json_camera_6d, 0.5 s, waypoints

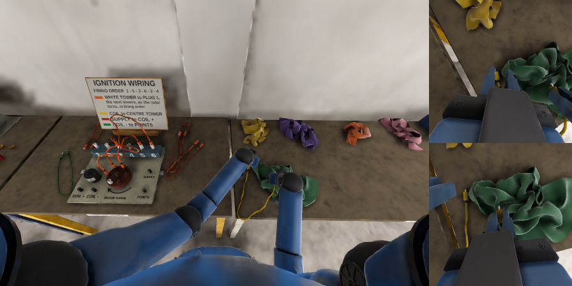R 296 173 808, 9 13 99, 99 13 -10, 13. L 199 87 870, 36 14 92, 78 49 -38, 26. Base. Head 0 52. Camera 815, 0 -62 -79
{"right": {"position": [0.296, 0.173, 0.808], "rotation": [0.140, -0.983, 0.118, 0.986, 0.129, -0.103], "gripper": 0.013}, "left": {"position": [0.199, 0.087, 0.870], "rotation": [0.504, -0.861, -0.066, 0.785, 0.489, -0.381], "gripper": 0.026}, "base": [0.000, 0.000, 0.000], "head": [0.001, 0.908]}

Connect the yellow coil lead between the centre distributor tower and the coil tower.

{"right": {"position": [0.300, 0.174, 0.807], "rotation": [0.077, -0.992, 0.102, 0.996, 0.071, -0.060], "gripper": 0.000}, "left": {"position": [0.201, 0.093, 0.885], "rotation": [0.477, -0.877, -0.063, 0.806, 0.465, -0.366], "gripper": 0.026}, "base": [0.000, 0.000, 0.000], "head": [0.002, 0.908]}
